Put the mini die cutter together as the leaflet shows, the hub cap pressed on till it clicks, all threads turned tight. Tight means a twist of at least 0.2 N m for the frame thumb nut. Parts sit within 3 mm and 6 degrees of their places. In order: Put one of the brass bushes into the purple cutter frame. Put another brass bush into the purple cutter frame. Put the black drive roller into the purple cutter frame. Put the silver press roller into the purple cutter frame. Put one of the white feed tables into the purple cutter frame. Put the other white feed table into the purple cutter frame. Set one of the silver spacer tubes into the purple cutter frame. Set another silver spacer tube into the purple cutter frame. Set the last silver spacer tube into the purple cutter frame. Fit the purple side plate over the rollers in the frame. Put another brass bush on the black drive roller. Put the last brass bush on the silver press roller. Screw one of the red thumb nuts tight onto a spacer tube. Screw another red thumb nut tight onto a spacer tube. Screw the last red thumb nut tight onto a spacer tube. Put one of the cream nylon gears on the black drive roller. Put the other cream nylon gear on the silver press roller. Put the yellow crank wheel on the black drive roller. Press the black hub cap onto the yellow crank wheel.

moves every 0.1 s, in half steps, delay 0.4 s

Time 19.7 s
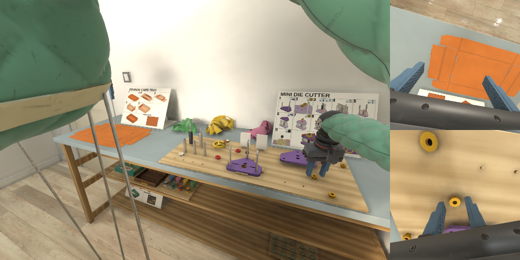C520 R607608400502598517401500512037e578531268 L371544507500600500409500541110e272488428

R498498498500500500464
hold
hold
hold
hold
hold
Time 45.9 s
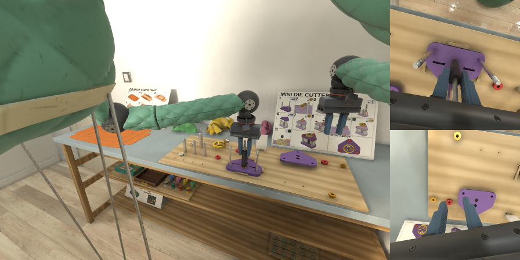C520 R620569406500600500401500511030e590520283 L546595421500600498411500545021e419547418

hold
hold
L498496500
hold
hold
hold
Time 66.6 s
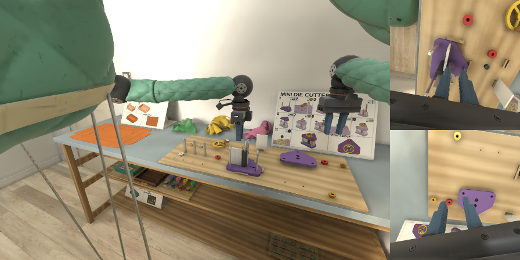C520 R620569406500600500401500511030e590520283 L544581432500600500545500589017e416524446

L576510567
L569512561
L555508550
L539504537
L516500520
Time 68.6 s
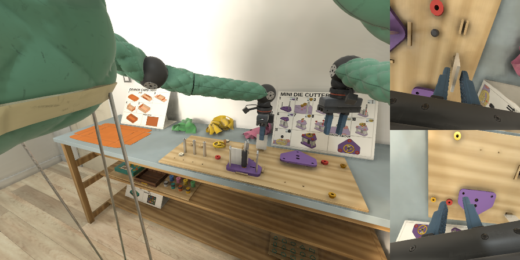C520 R620569406500600500401500511030e590520283 L577596461500600500545500589020e456508431

hold
hold
hold
hold
hold
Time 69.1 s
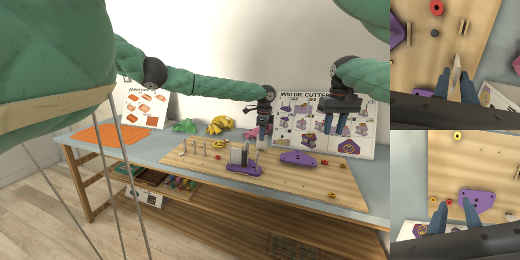C520 R620569406500600500401500511030e590520283 L577596460500600500545500589020e456509431

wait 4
L496494497
hold
hold
L495488497
L495482497
L496480499
L497478495
L492464490
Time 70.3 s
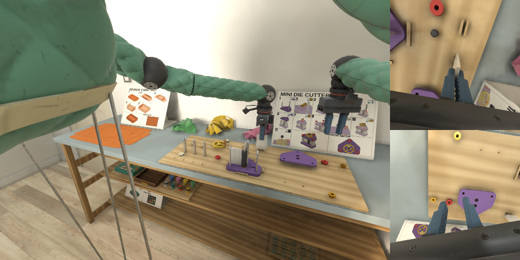C520 R620569407500600500401500511030e590520283 L577596460500600500545500589004e456509431

L488450481
L477438461
L468434438
L458430424e465510523
L456430417e469506520
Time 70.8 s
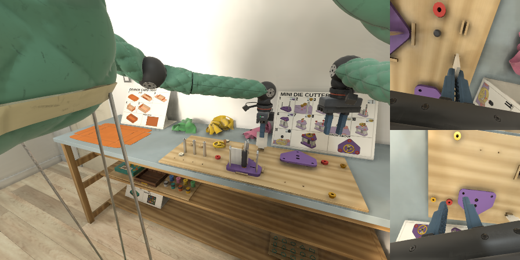C520 R620569406500600500401500511030e590519283 L576591460500600500545500589004e454508433

L456434417
L456436416
L456446414
L456458416
L460476427
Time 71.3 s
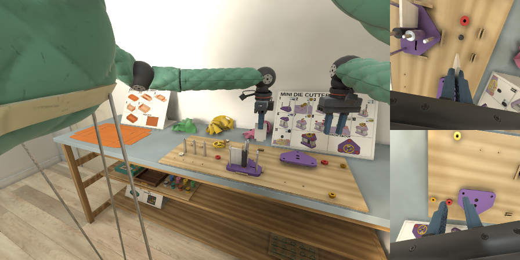C520 R620569406500600500401500511030e590520283 L568574444501600500545499589004e440512442

L467496440
L481534465
L491568484
L497588495e505524476
L496588497
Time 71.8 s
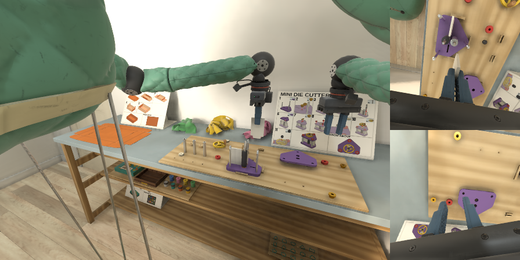C520 R620569406500600500401500511030e590520283 L557562423501600500545500589004e432516444

L496576499
L496552499
L496526497
L496506499
hold
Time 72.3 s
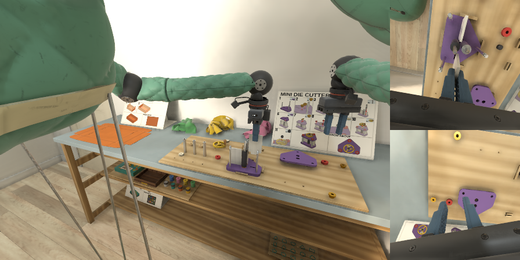C520 R620569407500600500401500511030e590520283 L555580418500600499545501589004e430523440

hold
hold
hold
hold
L498496498
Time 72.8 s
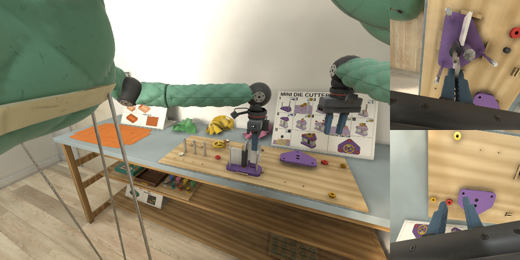C520 R620569406500600500401500511030e590520283 L555587419500600500545500589004e429526438

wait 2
L498498500
hold
L498506500500498500500
L498520500
L498528500
L496524499
L496514499
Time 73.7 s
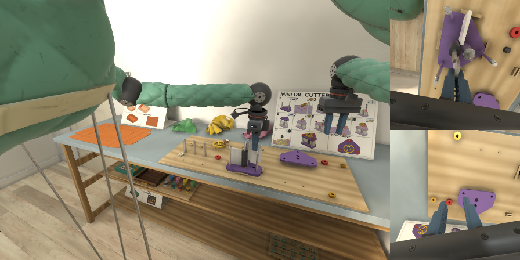C520 R620569406500600500401500511030e590520283 L555588419500600500545500589004e430526437

L496504497500498498500
hold
hold
L498496500
L498500500
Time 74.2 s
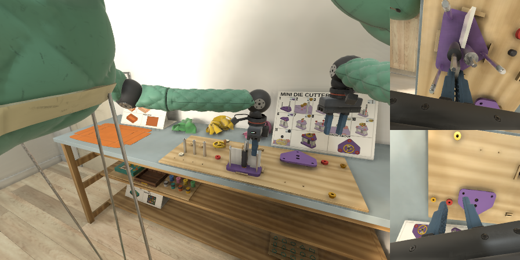C520 R620569406500600500401500511030e590520283 L555594419500600499544500590004e430527436

L498506500
L498508500
hold
hold
hold
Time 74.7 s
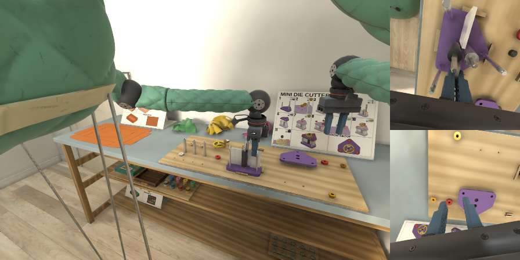C520 R620569406500600500401500511030e590520283 L555594419500600499544500590004e429528435

L496498499502500500513
hold
hold
L498496498
hold
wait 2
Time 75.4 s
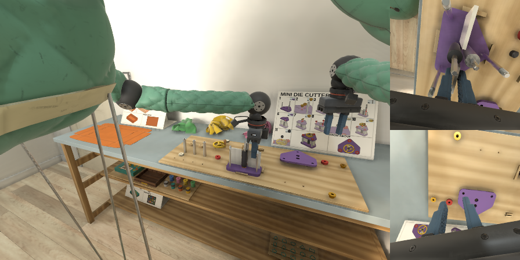C520 R620569406500600500401500511030e590520283 L555596419500600500544500590017e430528435

L496464499
L496432501
L489414506498496500500e505472524
L477418512498488500500
L462434525500478500500
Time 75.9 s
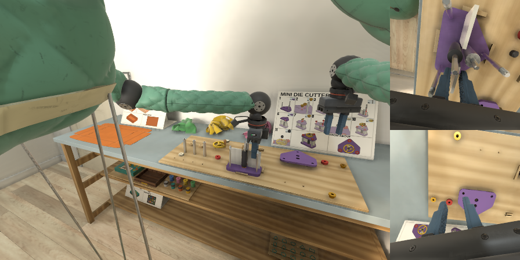C520 R620569406500600500401500511030e590520283 L555595418500600500544500590017e430528435

L449462530500472500500
L439486539500466500500
L435496540500464502513
L434506542500464502500
L436512542500462500500
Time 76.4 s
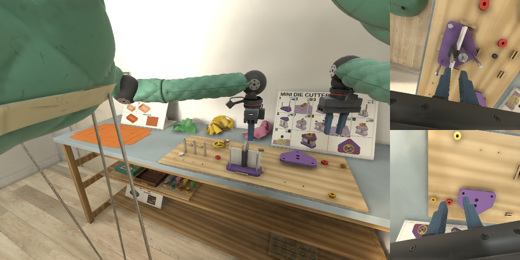C520 R620569407500600500401500511030e590520283 L550576422501600500533500594017e425524442

L436518542500462500500
L434518542500462500500
L435520540500464500500
L436518542500462500500e451514500
L437520540500462500500
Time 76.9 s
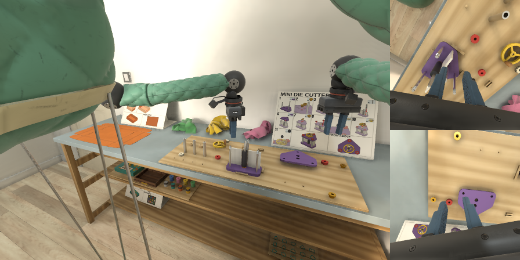C520 R620569406500600500401500511030e590520283 L534577433500600500500500600030e409529445

L436518542500464500500
L437518538500466502500
L444514535500468500500
L456512528500474500500
L468508518500482500500
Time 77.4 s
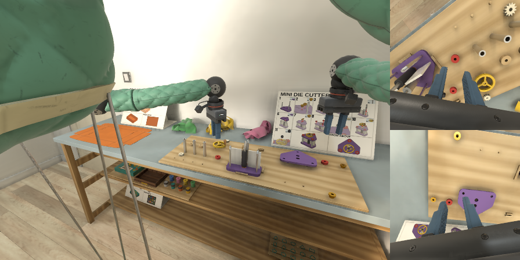C520 R620569406500600500401500511030e590520283 L517583445501600500466501594030e392535444

L482502509500490500500
L491500502
hold
L498498500
L498500500
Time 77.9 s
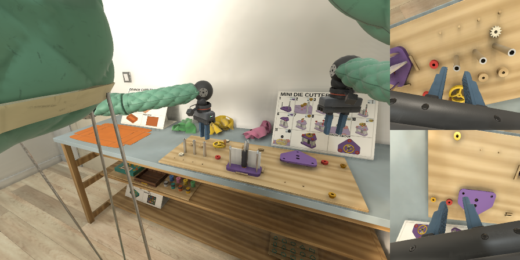C520 R620569406500600500401500511030e590520283 L506587452500600499446501584030e380538443

L498518500502500500500
L496536499
L496540499
L498534500
L498524498
L498516498
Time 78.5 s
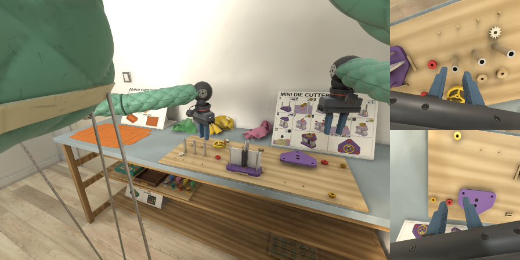C520 R620569407500600500401500511030e590520283 L506589453500600500445500584030e379539442

L498508500
L498502500
hold
L496498497500500500470
hold
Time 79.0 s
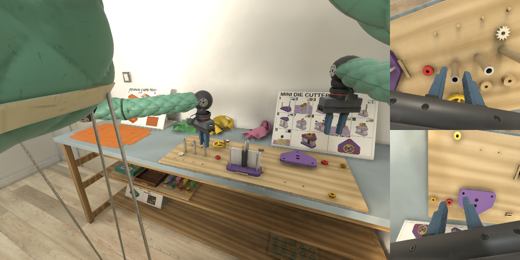C520 R620569406500600500401500511030e590520283 L506598453500600500445500584030e379541440

hold
hold
hold
hold
L498488500
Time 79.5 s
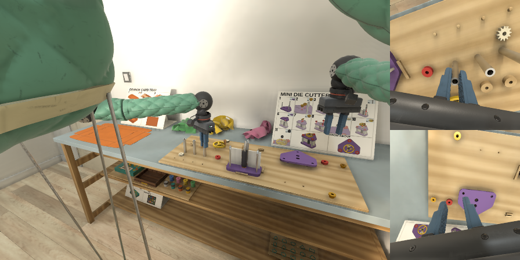C520 R620569406500600500401500511030e590520283 L506598453500600500445500584013e379541439

L498480500
L498478500e512488511
L498476498
L500468498
L507460497
L524456491
L545456481
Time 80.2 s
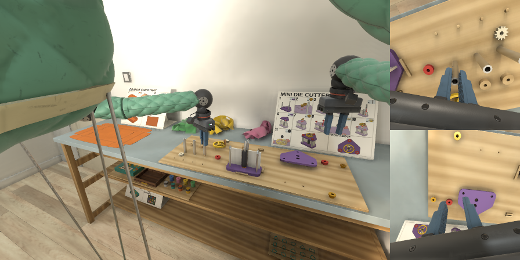C520 R620569406500600500401500511030e590520283 L506595453500600500445500584013e379540440

L567454473
L580454469
L586454467
L585454464
L584452466e600476492
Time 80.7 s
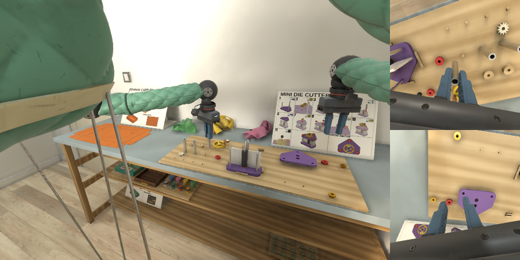C520 R620569406500600500401500511030e590520283 L513585450500600500445500584013e385538442

L582454468e598472489
L578460469e593472486
L571462472
L558474477
L544480483
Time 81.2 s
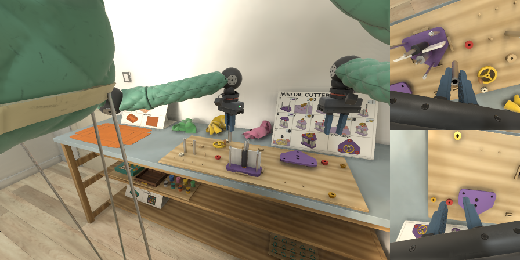C520 R620569406500600500401500511030e590520283 L536574441500600500445500584013e408534440

L520490490
hold
hold
hold
hold
